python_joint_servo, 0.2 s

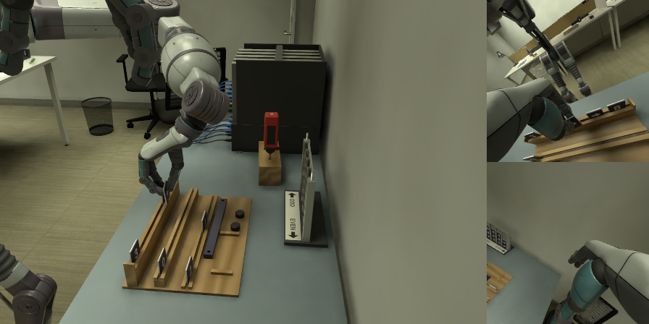R joints 16 124 23 119 102 -58 45, 605 -339 1339, 0 0 -100, 100 0 0, 119, tips 21 -14 152, 30 130 154, 6 130 155. L joints 109 37 -105 103 120 -84 -109, 538 97 919, 1 0 -100, 98 18 1, 0, tips 21 -47 153, 30 -66 154, 6 -68 154. Torso joints 489. Base. Camera 808 -720 1433, -7 88 -47, 100 8 0
right.servo_j([0.277, 2.162, 0.409, 2.078, 1.773, -1.010, 0.782])
right.gripper.move(0.119)
right.move_thumb(0.021, -0.014, 0.152)
right.move_index(0.030, 0.130, 0.154)
right.move_middle(0.006, 0.130, 0.155)
left.servo_j([1.902, 0.652, -1.835, 1.802, 2.087, -1.471, -1.907])
left.gripper.move(0.000)
left.move_thumb(0.021, -0.047, 0.153)
left.move_index(0.030, -0.066, 0.154)
left.move_middle(0.006, -0.068, 0.154)
torso.move(0.489)
base.move(0.000, 0.000, 0.000)

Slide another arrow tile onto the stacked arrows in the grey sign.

right.servo_j([0.280, 2.162, 0.409, 2.078, 1.774, -1.012, 0.781])
left.servo_j([1.907, 0.676, -1.811, 1.766, 2.127, -1.429, -1.818])
left.move_thumb(0.023, -0.059, 0.148)
left.move_index(0.029, -0.058, 0.151)
left.move_middle(0.007, -0.063, 0.152)
